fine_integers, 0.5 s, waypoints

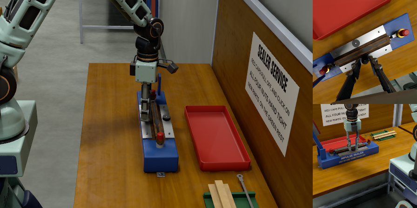R 429 207 98, 0 0 -100, -19 -98 0, 33. Base. Camera 324 -1057 806, 9 88 -47, 100 -9 4
42889,20723,9829,-31264,2954,-28,3319,0,0,0

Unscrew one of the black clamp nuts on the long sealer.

42886,20697,9726,-24546,19590,-7,3323,-12,-31,1
